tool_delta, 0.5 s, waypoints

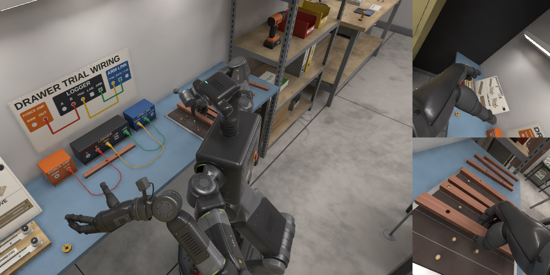R -56 1128 1309, -8 99 7, 64 -1 77, 22, tips 15 27 124, 21 63 126, 4 64 125, -13 63 121, -28 59 109. L -319 686 433, -81 14 57, 56 -9 82, 96, tips 15 12 123, 21 -106 124, 4 -106 125, -13 -107 122, -28 -104 102. Base. Camera 1994, 0 71 70, 100 0 0

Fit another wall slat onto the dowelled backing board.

R499500508500499500485t500523492i499485495m501495499r500495498 L500500500500500500500 B500500500
